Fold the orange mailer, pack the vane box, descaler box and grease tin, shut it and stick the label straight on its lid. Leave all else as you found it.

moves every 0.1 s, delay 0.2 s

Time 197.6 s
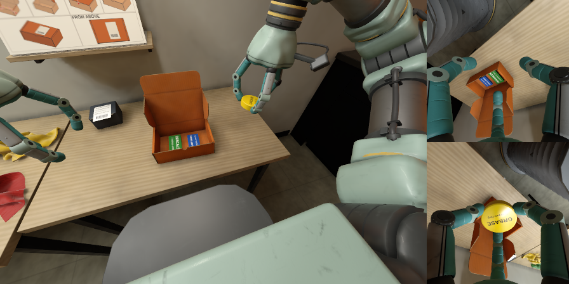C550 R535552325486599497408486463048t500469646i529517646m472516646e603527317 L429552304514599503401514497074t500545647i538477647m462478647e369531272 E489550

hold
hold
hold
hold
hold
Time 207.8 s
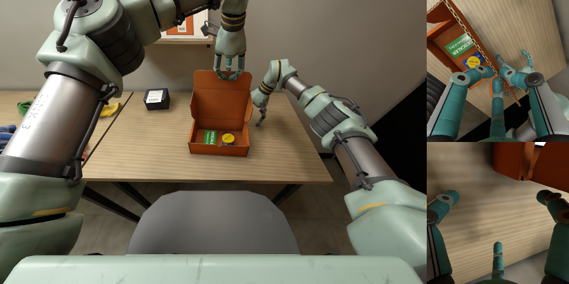C550 R539616390466594503420469552125t500429647i561535647m439535647e581564321 L511557375502597526507474596008t500511647i511493647m490493647e454516319 E500550

R495500491 L499499499t500500499i494504499
L498499498t500493497i492505495m508506495
L498500489503500500500t500480489i478513483m522514482
L497501478505500499500t500470480i467519468m534520467e478504505
L496502470509500499500t500467476i465521463m536522461e469506506
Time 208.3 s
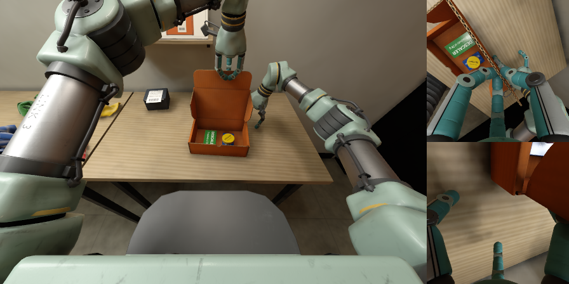C550 R538617387466594503420469552125t500429647i561535647m439535647e584566320 L511558375502597526507474596002t500512647i507496647m494496647e454516319 E500550

L496504467512500498500e467506505
L496508469516500498500e469508504
L496512472520500498500e473511504
L497517476523500498500e477513504
L497521480525500498500m535521462
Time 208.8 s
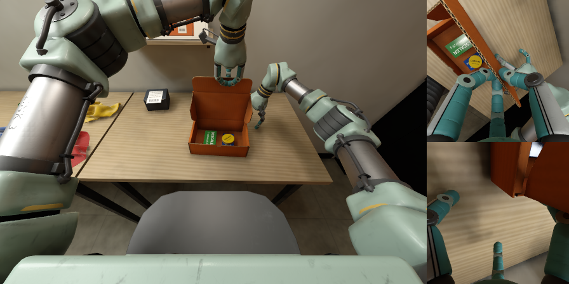C550 R538618387466594503420469552125t500429647i561535647m439535647e584566320 L510560366503592539507461592000t500509646i505496645m495496646e442518320 E500550

L498525485526500498500
L498529490526500498500e494504501
L498532496526500498500t500470478m535521463e502497499
L499534500525500498500e511491497
L500533504524500498500e520487496
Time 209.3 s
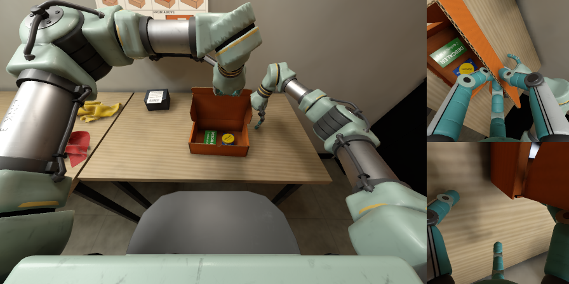C550 R538617388466594503420469552125t500429647i561536647m439535647e583566321 L510565360505573568505432573000t500508645i505496645m496496646e437519321 E500550

L501533506523500498500e538471488
L499527507517500499500e540469486
L499520505t500474483i469520469m532521468e531476488
R500499499500499500500 Lt500477486i473518475m528519473
Ri502499499 Lt500480489i477515480m525517479
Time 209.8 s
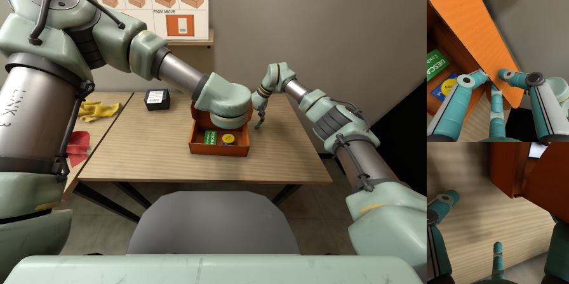C550 R538617388466594503420469552125t500429647i560536647m439535647e584566321 L511574362507546588503411546000t500509644i505495646m496495646e449508317 E500550

Lt500484492i481513485m520514484
Lt500486495i484511489m516512488
Lt500490497i489508493m512509492
L499507500t500493499i494505497m506506496
Lt500493498i494505496
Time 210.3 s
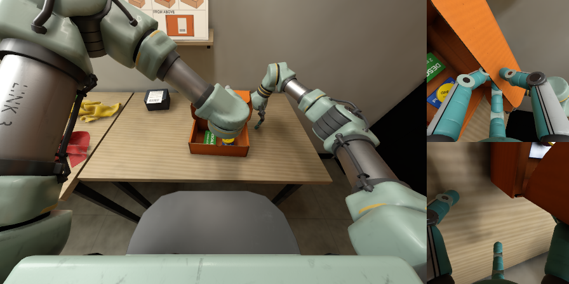C550 R538618388466594502420470552125t500429647i560536647m439535647e583566321 L510575363507544589503410544001t500511646i506495646m495495647e450507315 E500550

Ri503498500
L499501499495500501500t500500499i502500498m498501498
L498497498492500501500t500517501i519491501m481491501
L498493497490500502500t500528500i532483500m468484500
L498488496489500501500t500525499i531483500m469483500
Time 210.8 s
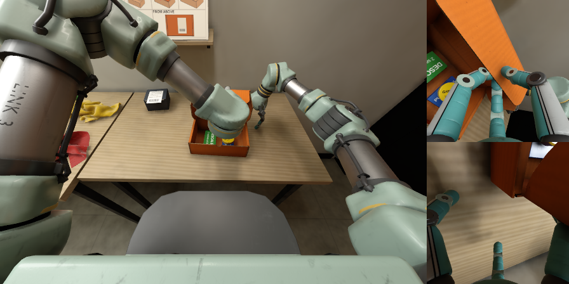C550 R538618388466594502420470552126t500429647i561536647m439535647e583566320 L510576362507547588503411546007t500516648i508494646m493494647e449507315 E500550

Ri502497499 L499478492490500501500t500524497
L498468489490500501500t500516497i509495499
L498460490487500501500t500509498
Ri501500500 L498457493484500501500t500498501m498499500
L499457498480499502500t500494501
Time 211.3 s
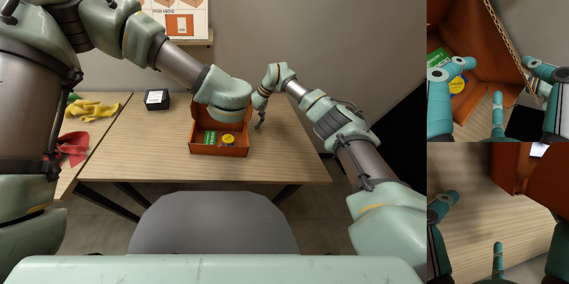C550 R538618387466594502420470552126t500429647i562534646m439535647e583566320 L510570359506558581504419558080t500552645i540477647m461477647e443502312 E500550

Ri500501500 L500459503476500502500
Ri500501500 L501465513474500502500
Ri499501500 L502472523473501501500
L502479532473500501500
L503484535474501501500
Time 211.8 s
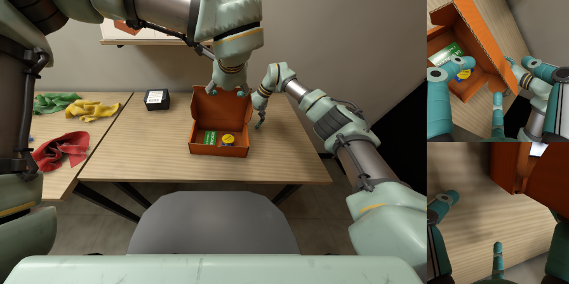C550 R538618387466594502420469551126t500429647i563534646m439535647e583566320 L510556360503579562506438578078t500548646i540477647m460476647e440498310 E500550

L502488527481501501500
L501493516489501500500
hold
hold
L498498499500500500500
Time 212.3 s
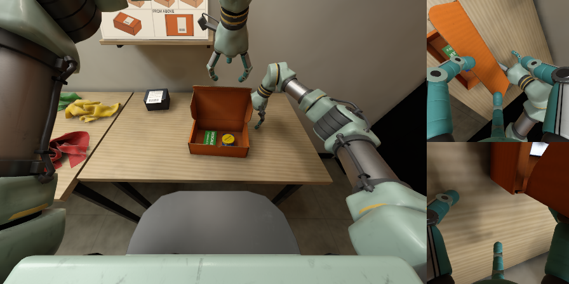C550 R537618387466594502420469551126t500429647i562535646m439535647e583566320 L511551370503593538507462592078t500547646i540477647m460476647e448501311 E500550

hold
hold
hold
L499507497
R500498498500501500500 L499516496
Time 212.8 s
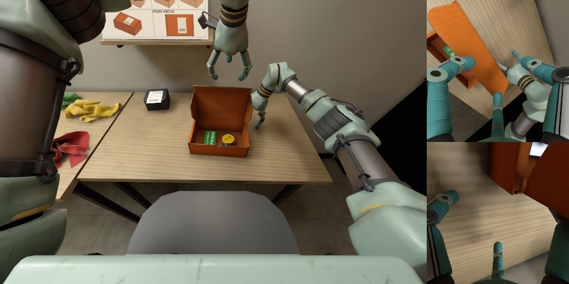C550 R538618387466594502420469551126t500429647i562535646m439535647e583566320 L511551371503593537507463593078t500547646i540477647m460476647e449501312 E500550

L499523496497500500500
R500499498 L499525497493500500500
L499526496489500501500
L499526495487501501500
L498526491487500501500
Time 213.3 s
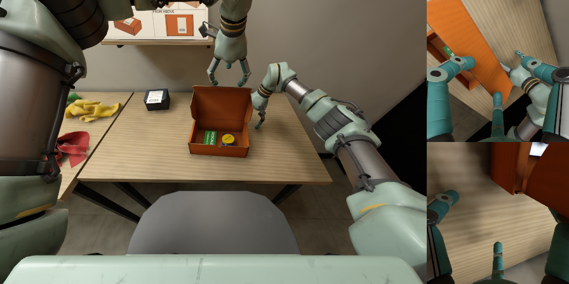C550 R538618387466594503420469552126t500429647i562535646m439535647e584566320 L511558370503594534507466594078t500547646i540477647m459477647e448505314 E500550

L498525489488500501500
L497525485488500501500
L497524484489500501500
L497523482489500501500
L497522480489500501500
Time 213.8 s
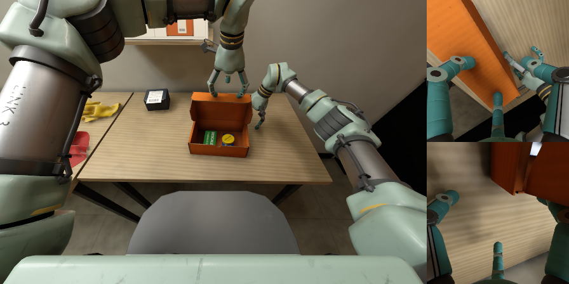C550 R538618387466594503420469552126t500429647i562535646m439535647e584566320 L510568366502598518508482598078t500547646i540477646m459477647e450511317 E500550

L497523479491500501500
L497524477492500501500
L497526476493500501500
L497525477494500501500
L497520483i501500501
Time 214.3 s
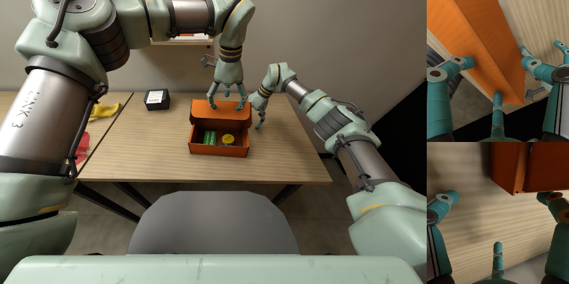C550 R538618387466594503420469552126t500429647i562535646m439535647e584566320 L510576358501600505508495600079t500547646i540476646m460476647e449515319 E500550

L498512489498500500500
Lm500501500
Li500501500
Lt500495500i495503499m505503499
Lt500490499i488507498m512507498
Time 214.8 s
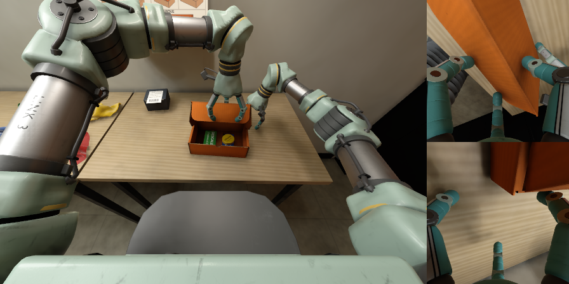C550 R538618387466594503420469552126t500429647i562535646m439535647e584566320 L509582353500600500508500600081t500549646i542475647m459476647e447517320 E500550

L499502498t500483498i481511496m519511496
R500498496 L499509495502500500500t500484498m515510496
R500498493 L499518490504500500500i491507498m509507498
L499525486507500500500t500493500i500502501m500502501
L498531484508500500500t500497500i505499501m496500502
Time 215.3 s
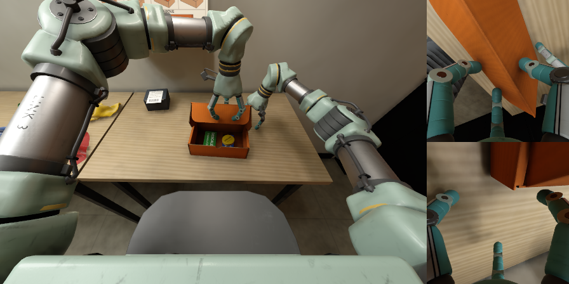C550 R538618387466594503420469552126t500429647i562535646m439535647e585566319 L510583353500600501508499600052t500541645i526483644m475483643e446517320 E500550

L498533484510500499500t500499501i506498502m494499502
L498529485511500499500t500501501i507499501m493499502
L498521489509500499500t500502501i506499501m493500501
L499512493506500499500
L499506497t500501500i504500500m495501500
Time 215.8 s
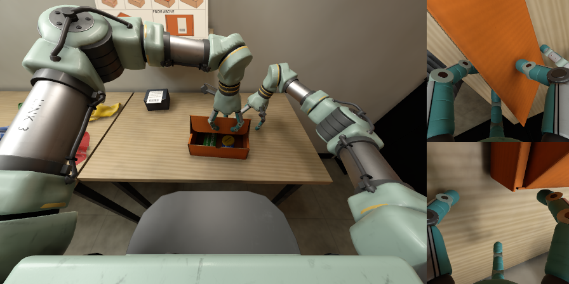C550 R538618386466594503420469552126t500429647i562535646m439535647e585567319 L509593348501599514508486599058t500540646i530480646m471480646e442521321 E500550

Lt500501500
hold
Li503501501
hold
Lm498502501
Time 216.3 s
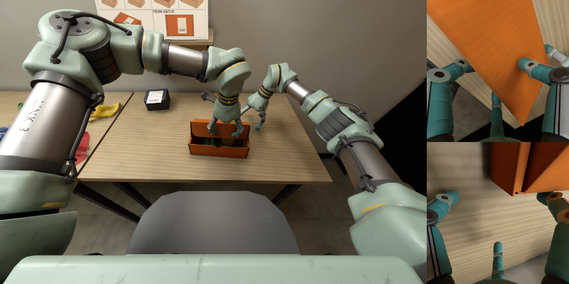C550 R538618386466594503420469552126t500429647i562535646m439535647e585567319 L509595347501598517508482598066t500543646i534478646m467478646e441522322 E500550

L499502498502500500500t500499500
L499507494505500500500
L499512492508500499500m498502500
L499514491509500499500
L499515490508500499500
L499514490
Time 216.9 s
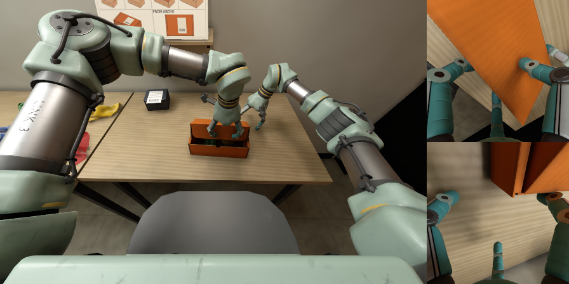C550 R538618386466594503420469552126t500429647i562535646m439535647e585567319 L509597346502597523508477597069t500544646i535478647m466478646e441522322 E500550

L499512492
hold
hold
hold
hold
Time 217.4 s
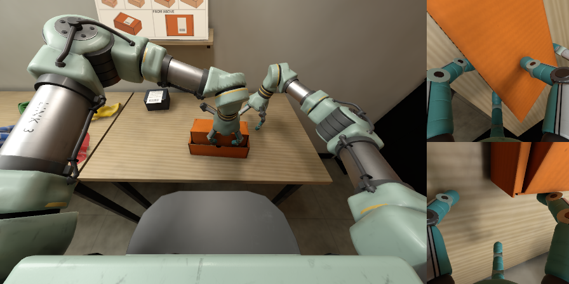C550 R538618386466594503420469552126t500429647i562535646m439535647e585567319 L509602343502596528508472596072t500546646i536477647m465477646e441523322 E500550

L499503496
L499505494498500500500t500500501i504500500m496500501
L499509493496500500500t500508501i511496500m489496501
L499511493493500500500t500512500i515494500m485494500
L499512494491500500500t500512499i513494499m486494499
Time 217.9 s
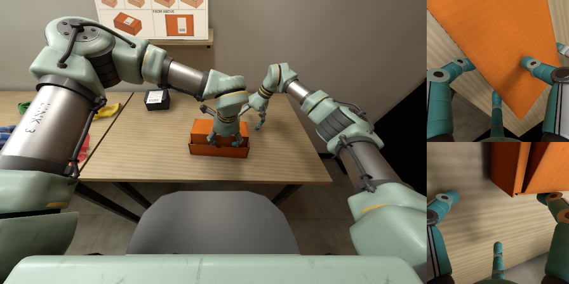C550 R538618386466594503420469552126t500429647i562535646m439535647e585567319 L509603342502596527508473596078t500549647i539476647m461476647e441524322 E500550

L499512494490500500500t500509499i507496499m492496499
L499512494491500500500t500506500
L499512493492500501500
L499512494t500502500
L499511495
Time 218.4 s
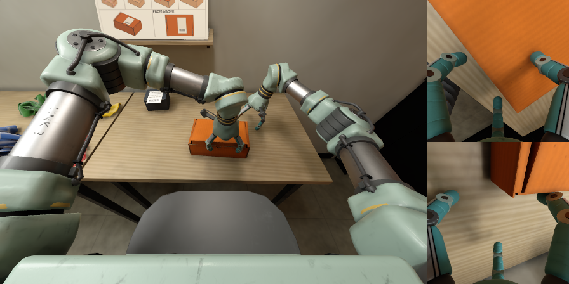C550 R538618386466594503420469552126t500429647i562535646m439535647e585567319 L509608340502599517508483598105t500562646i552470646m448470647e441529324 E500550

L499509496498500500500t500499500
Lt500497500
Lt500495501
Lt500493501
Lt500492501
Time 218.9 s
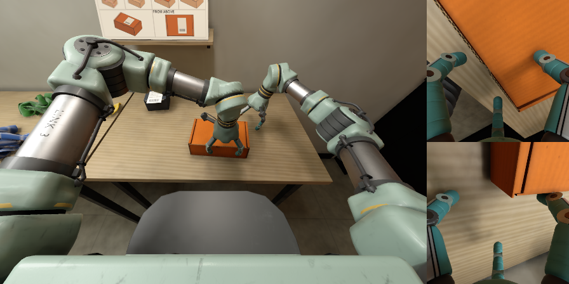C550 R538617386466594503420469552126t500429647i562535646m439535647e586567319 L509610339501599516508484598108t500566645i552470646m448470647e442530324 E500550

Lt500491502
Lt500490502
Lt500489502
R503497499t500504500i495498501m503498500 L498501498t500489501i496502500m504502500
R521490500t500512500i488494501m509494500 L497489496t500484500i489506500m510506500
R540480502500499500500i489494500m509494500 L494475495i489506500m510506500
R551471503502495499500t500508500i490495500m509494500 L488465497498499500500t500487500i489506500m510506500
R548465503504490498500t500504500i490495500m510495500 L480462504501497498500t500495500i490506500m510506500
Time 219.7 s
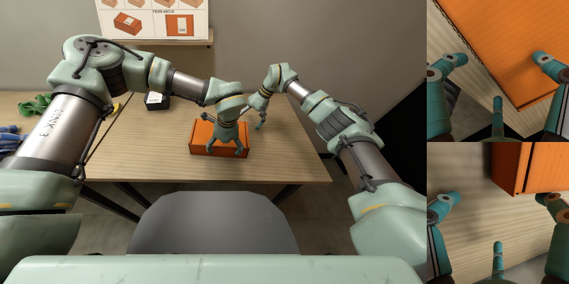C550 R541617386466594503420470552112t500437647i555532647m444532647e588565318 L509609338501599515508485599092t500556647i546473646m454473647e441529323 E500550

R539463502506484497500t500504500i490494500m510495500 L465471515504493497500t500497500i490506500m510506500
R528463502507479497500t500505500i490494500m510495500 L452482526506489495500t500494500i490506500m510506500
R518467499508475496500t500508500i490494500m510494500 L442488534508486495500t500489500i491506500m510506500
R508473493508471496500t500509500i490494500m510494500 L438490538509485494500t500488500i496502500m505502500
R499481486509468496500t500508500i489494500m510494500 L437491538509485494500t500488500i496502500m504502500
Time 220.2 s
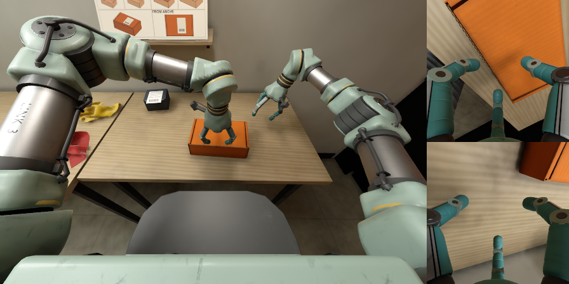C550 R557604388468595503412469536084t500445647i541523647m458524647e592555318 L498598343503598519500481598063t500545646i531482646m468482647e426523320 E500550

R492488480510465497500t500511500i489494500m511494500 L437494538509485494500t500497500i494503499m506503499e446505483
R487492477510463497500t500512500i489494500m511494500 L436497538509485495500t500488496i480512492m520512492
R484494475510462497500t500512500i495497500m506496500 L436498539510485495500t500498499i498502499m503502499
R483495475509462497500t500513500i495497500m505497500 L436499539510485495500t500486497i488507495m512507495
R483495475509463497500t500504499i498499499m502498499e508501496 L437498539510485494500t500502502i510494504m490494504
